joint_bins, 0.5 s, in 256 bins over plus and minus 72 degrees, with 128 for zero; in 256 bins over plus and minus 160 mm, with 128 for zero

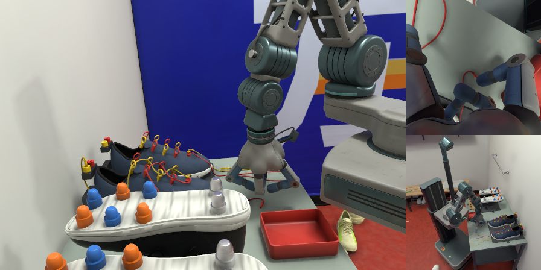R joints 17 -94 26 137 5 22 -46, 299 183 22, 6 -10 -99, -52 85 -12, 84, tips 0 -126 136, 21 0 124, 0 -24 98, -21 0 124. Torso joints 572. Base. Camera -122 708 433, 72 -60 -34, -66 -75 -7

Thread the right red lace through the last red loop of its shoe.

133 126 142 123 127 119 138 133 128 128 128 128 128 128 128 128 128 128 128 128 129 128 128 128
